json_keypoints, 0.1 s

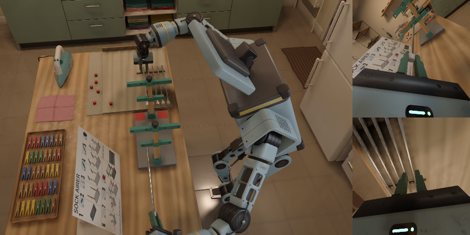R 514 -492 91, 0 0 -100, 100 1 0, 21. L 529 440 157, 18 -98 -12, -58 -1 -82, 17. Base. Camera 532 995 1384, -9 -65 -76, -99 12 2
{"right": {"points": [513.3, -491.8, 211.3, 493.5, -492.2, 91.2, 534.1, -491.8, 91.3]}, "left": {"points": [507.2, 557.0, 170.8, 518.7, 439.7, 141.7, 539.8, 440.0, 171.6]}, "base": [0.0, 0.0, 0.000]}

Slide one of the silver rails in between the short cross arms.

{"left": {"points": [511.7, 556.8, 172.0, 527.9, 439.6, 149.9, 539.4, 439.8, 166.2]}}
